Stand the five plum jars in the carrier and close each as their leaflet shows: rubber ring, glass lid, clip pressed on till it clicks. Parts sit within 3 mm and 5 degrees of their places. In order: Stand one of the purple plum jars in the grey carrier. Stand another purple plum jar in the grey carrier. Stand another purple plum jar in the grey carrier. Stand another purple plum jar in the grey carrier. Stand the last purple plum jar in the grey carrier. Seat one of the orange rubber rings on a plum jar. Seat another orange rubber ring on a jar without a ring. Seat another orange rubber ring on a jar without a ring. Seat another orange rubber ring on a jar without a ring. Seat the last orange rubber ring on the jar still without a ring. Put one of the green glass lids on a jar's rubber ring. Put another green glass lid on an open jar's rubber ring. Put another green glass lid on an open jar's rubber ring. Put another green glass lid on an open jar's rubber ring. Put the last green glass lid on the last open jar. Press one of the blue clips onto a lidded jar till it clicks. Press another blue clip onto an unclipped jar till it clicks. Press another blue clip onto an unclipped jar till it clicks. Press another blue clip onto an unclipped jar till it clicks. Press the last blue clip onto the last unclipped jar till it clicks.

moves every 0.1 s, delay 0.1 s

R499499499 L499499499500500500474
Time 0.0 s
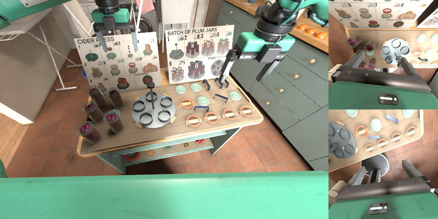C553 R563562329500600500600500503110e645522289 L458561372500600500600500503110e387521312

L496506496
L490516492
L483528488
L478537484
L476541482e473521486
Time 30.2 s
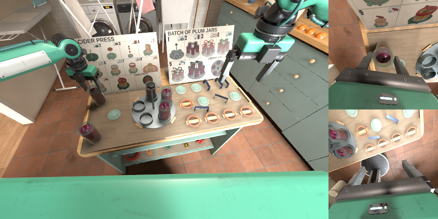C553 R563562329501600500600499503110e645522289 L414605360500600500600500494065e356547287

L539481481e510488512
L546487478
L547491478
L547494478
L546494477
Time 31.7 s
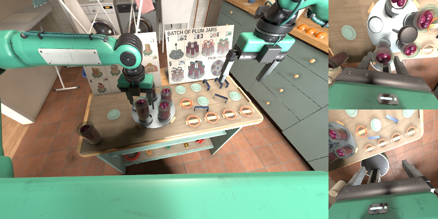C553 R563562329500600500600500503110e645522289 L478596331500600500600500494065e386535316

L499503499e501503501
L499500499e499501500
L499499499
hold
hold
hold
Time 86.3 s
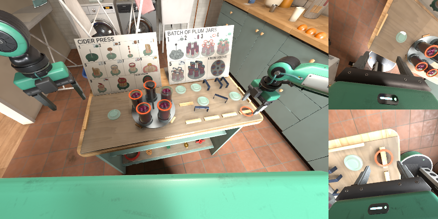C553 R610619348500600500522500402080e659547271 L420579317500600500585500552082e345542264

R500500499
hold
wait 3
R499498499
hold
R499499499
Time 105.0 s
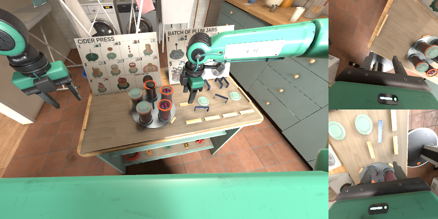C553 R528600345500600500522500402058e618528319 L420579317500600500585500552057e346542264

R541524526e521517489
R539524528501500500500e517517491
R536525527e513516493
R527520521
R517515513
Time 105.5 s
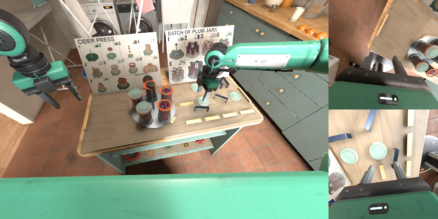C553 R551614361500600500522500402058e629537314 L420579317500600500585500552057e346542264

R508507506
R503502501
hold
hold
hold
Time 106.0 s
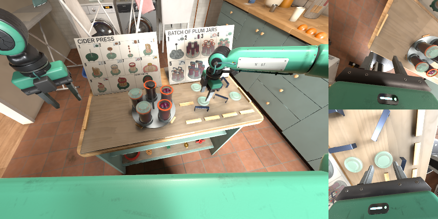C553 R556619365501600501522500402058e630539313 L420578317500600500585500552057e346542264

hold
hold
R499499499
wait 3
R502505499
R503511499
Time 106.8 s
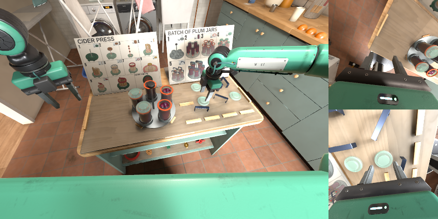C553 R556619365501600501522500402058e630539313 L420578317500600500585500552057e346542264

R502514499
R501512499
R501509499
R501507499
R500504499
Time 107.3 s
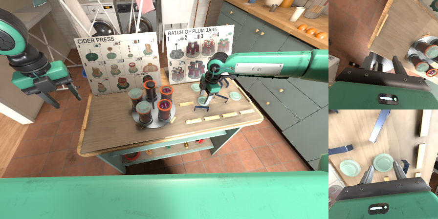C553 R557625365501600501522500402058e630542314 L420578317500600500585500552057e346542264

R500502499
hold
hold
R501499499500500500460
R501499499500500500460
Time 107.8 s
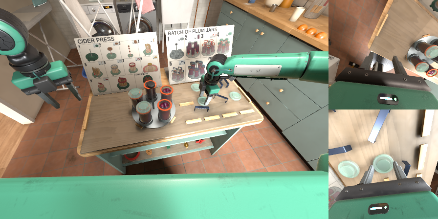C553 R556626365501600501522500402058e629543314 L420578317500600500585500552057e346542264

R500499499500500500460
hold
R500497499
R497487499
R492476500
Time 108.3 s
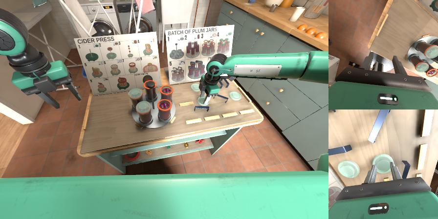C553 R556626365501600500522500402041e629543314 L420578317500600500585500552057e346542264

R480468501e487484508
R469466501e480482513
R461467502e473483517
R459469502e470485518
R459470502e469486517
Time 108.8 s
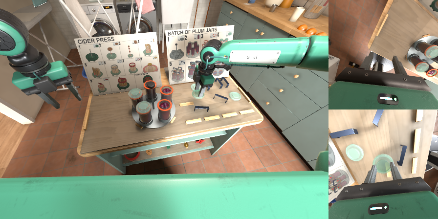C553 R544611366501600500522500402041e622535319 L420579317500600500585500552057e346542264

R459471502e467486516
R458472502e466487515
R457474503e464489515
R455480503e461492515
R453487503e457495515
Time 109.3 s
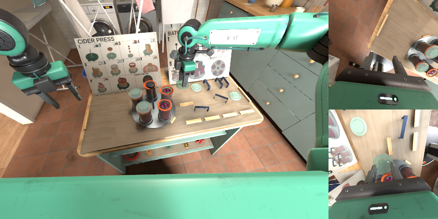C553 R521596367501600500522500402041e604528327 L420579317500600500585500552057e346542264

R452491503e455497514
R451494503e454499512
R451496502
R453497502
R464498502
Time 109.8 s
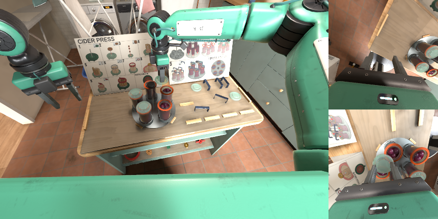C553 R495592369501600500522500402041e580526333 L420579317500600500585500552057e346542264

R477501501
R490503500
R498505499
R501504499
R501502499
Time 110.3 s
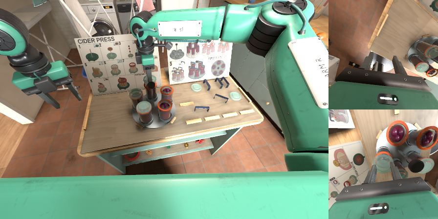C553 R483593370500600500522500402041e569527334 L420579317500600500585500552057e346542264

hold
hold
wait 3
R502499499
hold
R502499499
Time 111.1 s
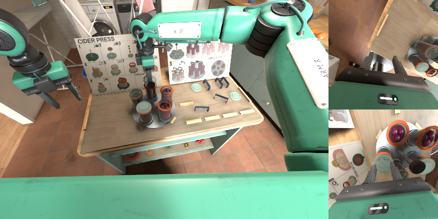C553 R483594370500600500522500402041e569528334 L420579317500600500585500552057e346542264

hold
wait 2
R500504498
R500508498
R500510498
R501508499
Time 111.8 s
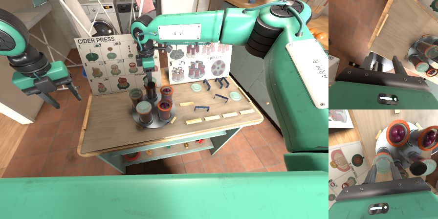C553 R483596369500600500522500402041e569529335 L420579317500600500585500552057e346542264

R501505499
R501503499500500500517
hold
hold
R501499499
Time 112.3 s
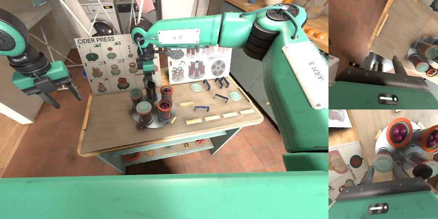C553 R483599369501600500522500402058e569530335 L420579317500600500585500552057e346542264

R503498499
R510491501
R521484504
R536488506
R548497507e538497494
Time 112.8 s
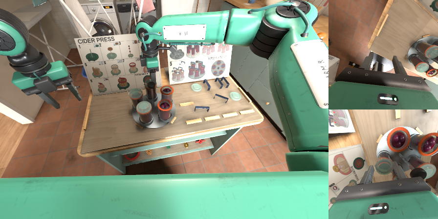C553 R489595371500600501522500402058e573529335 L420579317500600500585500552057e346542264

R554503506
R553506505
R552512505
R551516506
R550519508
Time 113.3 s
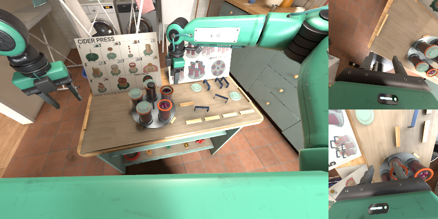C553 R516600375500600501522500402058e595530330 L420579317500600500585500552057e346542264

R549521511e529511490
R547522515
R544520520
R541522525
R536523527
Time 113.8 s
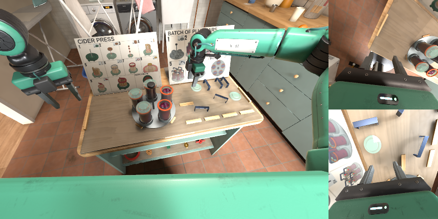C553 R541611384500600500522500402058e611536325 L420579317500600500585500552057e346542264

R526519522
R516513514
R508507507
hold
hold
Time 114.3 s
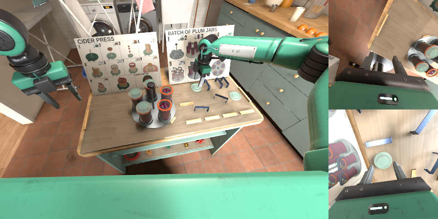C553 R551619393501600500522500402058e613543325 L420579317500600500585500552057e346542264

hold
hold
hold
R500499499
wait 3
R500507499
R500515500
R500516500
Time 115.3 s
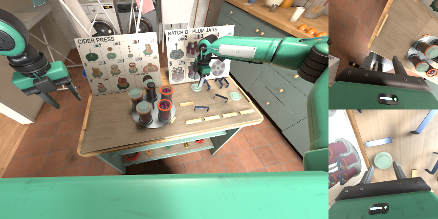C553 R551619393501600500522500402058e612543326 L420579317500600500585500552057e346542264

R501512499
R501507498
R501504499
R500502499
hold
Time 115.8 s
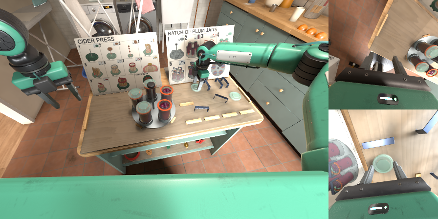C553 R551626393501600500522500402058e612546326 L420579317500600500585500552057e346542264

hold
R501499499501501501460
R501499499501501501460
R501499499500500500464
hold
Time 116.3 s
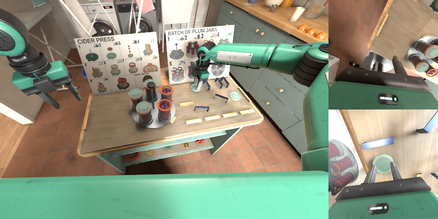C553 R551626393500600501521501402041e612547326 L420579317500600500585500552057e346542264

R500497499
R498488496
R494476492e499485499
R486469483
R478468474
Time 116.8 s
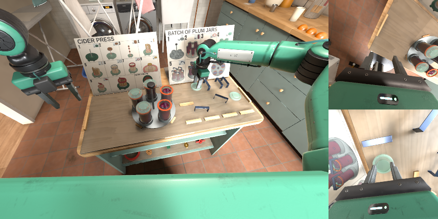C553 R549622391500600501521501402041e612543325 L420579317500600500585500552057e346542264

R474471469
R473473467
R472474467
R471474466
R471475466
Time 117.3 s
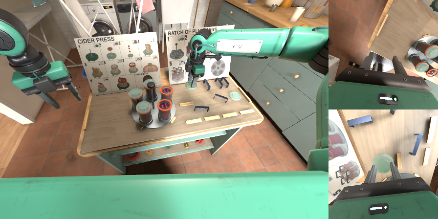C553 R536607376500600501521501402041e612534324 L420579317500600500585500552057e346542264

R472476466
R471477466e487483502
R470481465499500500500e484483503
R469486464
R468490463
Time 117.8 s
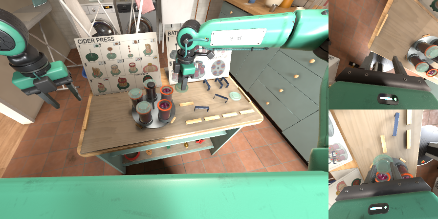C553 R520595358500600501521501402041e606525325 L420579317500600500585500552057e346542264

R468493462
R470496463
R476498471
R485500481
R494503490
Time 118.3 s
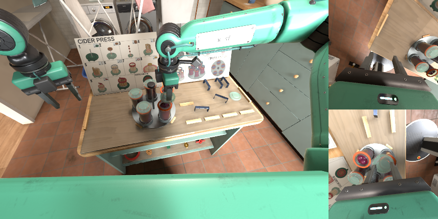C553 R504592340501600501521501402041e595521328 L420579317500600500585500552057e346542264

R499505496
R501504499
R501502500
hold
hold
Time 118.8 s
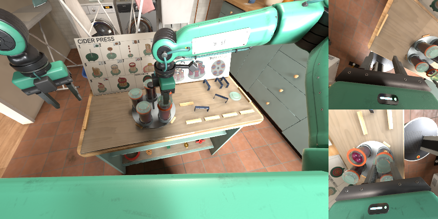C553 R502594337500600501521500402041e593521329 L420579317500600500585500552057e346542264

hold
hold
hold
R502499499
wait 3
R500504497
R500509496e497502502
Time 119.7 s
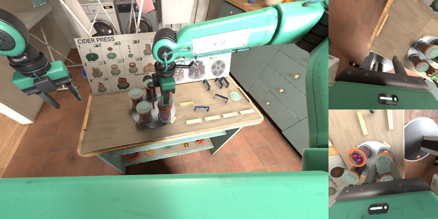C553 R502594337500600501521501402041e593522329 L420579317500600500585500552057e346542264

R501510497
R501508498
R501506498
R501504499500500500517
hold
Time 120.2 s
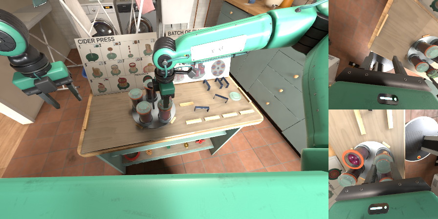C553 R502599336500600501521501402041e593523329 L420579317500600500585500552057e346542264

R501500499
hold
R502498499
R510491502
R520485506
R534490511
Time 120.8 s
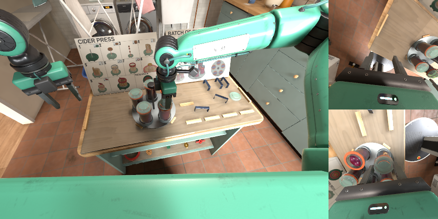C553 R505598337500600501521501402058e594523329 L420579317500600500585500552057e346542264

R545501515
R550508517e541508483
R550510517
R549510517
R549511517
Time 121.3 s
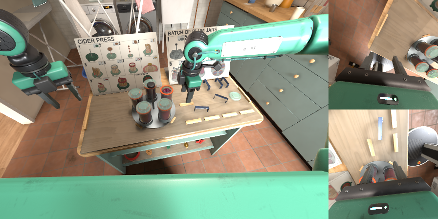C553 R528599347500600500521500402058e614525321 L420579317500600500585500552057e346542264

R549511517
R550510517e530510479
R550510517e526510480
R549510517501500500500e524510480
R549511517
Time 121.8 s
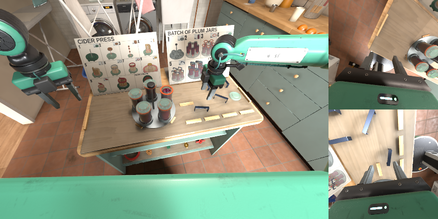C553 R555605356500600500521500402058e632532310 L420579317500600500585500552057e346542264

R549510518
R549511517
R549511517
R549510517e512506486
R548510517
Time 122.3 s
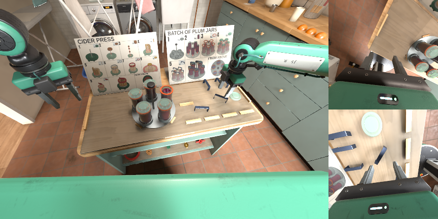C553 R578611365500600500521500402058e643539300 L420579317500600500585500552057e346542264

R548511518
R546513517
R536511512
R523509507
R511505503
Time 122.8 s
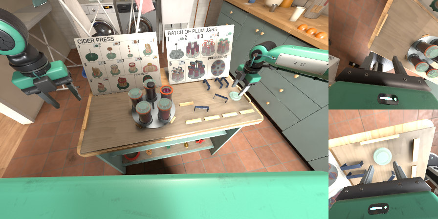C553 R603618375500600500521500402058e647543295 L420578317500600500585500552057e345542264

R503501501
hold
hold
R500499499
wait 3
R499499499
hold
R499499499
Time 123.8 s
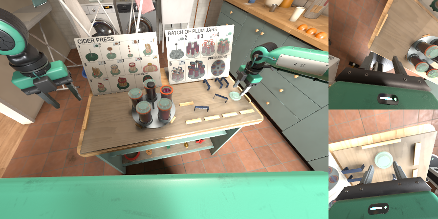C553 R605619376500600500521500402058e647543295 L420578317500600500585500552057e346542264

hold
hold
R501505498
R502510497
R502512497
R501511499
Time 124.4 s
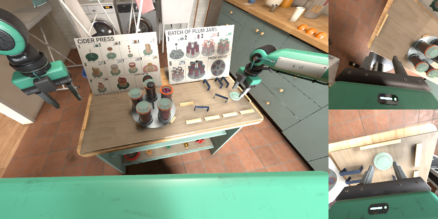C553 R605622375500600500521500402058e647544295 L420578317500600500585500552057e346542264

R500509499
R499506499
R499503499
R500502499e498499503
Re498498503
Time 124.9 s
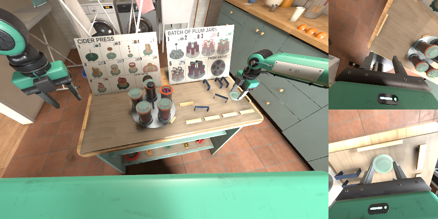C553 R605626375500600500521500402058e647546295 L420578317500600500585500552057e346542264

hold
hold
R500499499500499500460
R500499499500499500460
R500499499501500500470
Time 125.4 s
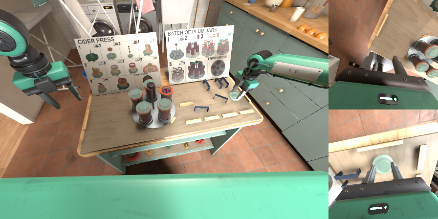C553 R605627375500600500522500402041e647546295 L420579317500600500585500552057e346542264

hold
R497492499
R493481499
R483473497
R468471494
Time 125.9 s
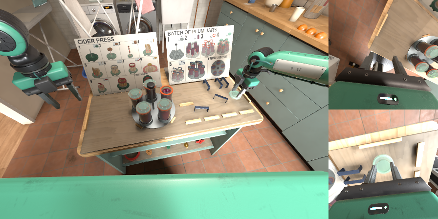C553 R603622375500600501521501402041e647545295 L420579317500600500585501552057e345542264

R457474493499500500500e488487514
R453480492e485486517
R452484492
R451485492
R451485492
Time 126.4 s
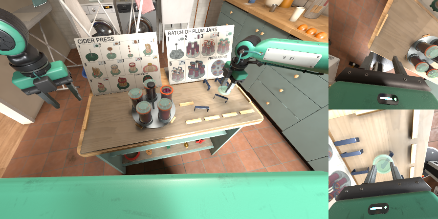C553 R580611371501600501521500402041e641538301 L420579317500600500585500552057e346542264

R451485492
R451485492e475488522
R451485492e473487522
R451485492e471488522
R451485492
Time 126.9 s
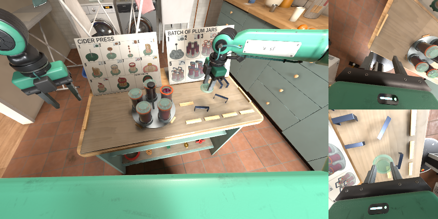C553 R553603367501600501521501402042e629532312 L420579317500600500585500552057e346542264

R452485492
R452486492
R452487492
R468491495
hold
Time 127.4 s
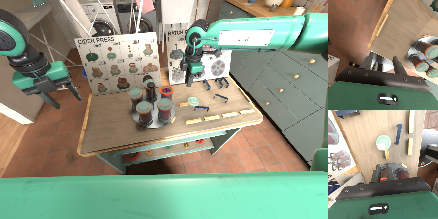C553 R528596363500600501522501402015e613527322 L420579317500600500585500552057e346542264

R501499499
R502499499500500500540
R504505499500500500540
R510514499500500500540
R518523500500500500520
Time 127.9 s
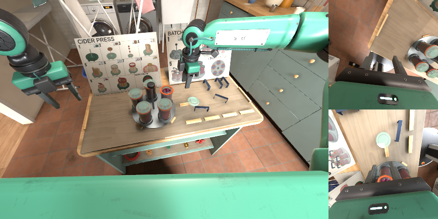C553 R527596363500600501521501402038e610527324 L420579317500600500585500552057e346542264

R523530500
R525534500
R525535500
R521529500
R514519500e507508497
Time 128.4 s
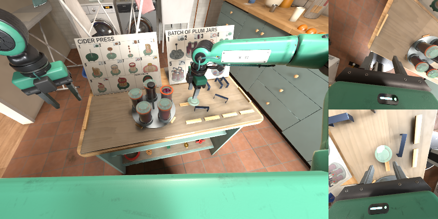C553 R539614364501600500521500402058e618536321 L420579317500600500585500552057e346542264

R508511499
R504504500
R502502499
hold
R501500499
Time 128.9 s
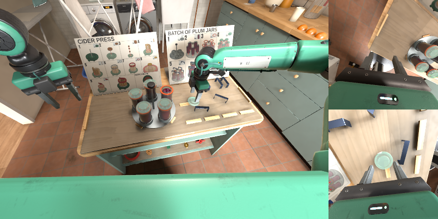C553 R542619364501600501521500402058e621539320 L420579317500600500585500552057e346542264

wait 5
R501499499
hold
hold
R501500499500500501492
R502504498
R502510497
R501512498
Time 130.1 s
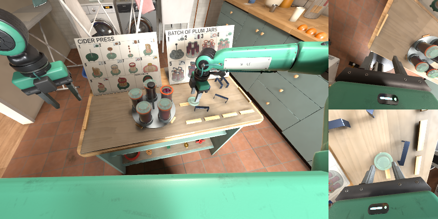C553 R543620364500600501521501402050e621539320 L420579317500600500585500552057e346542264

R501511499
R501509500
R500507499
R500504499
hold
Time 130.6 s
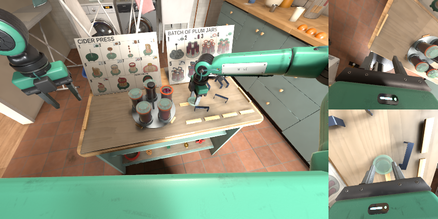C553 R543626364500600501521501402050e621542320 L420579317500600500585500552057e346542264

R501500499500500500465
hold
hold
hold
R500499499
R498489498
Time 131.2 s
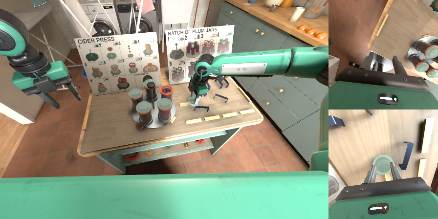C553 R543626364500600500521500402041e621542321 L420579317500600500585500552057e346542264

R493476496
R485465490e492481502
R477462484
R473463478
R473465475
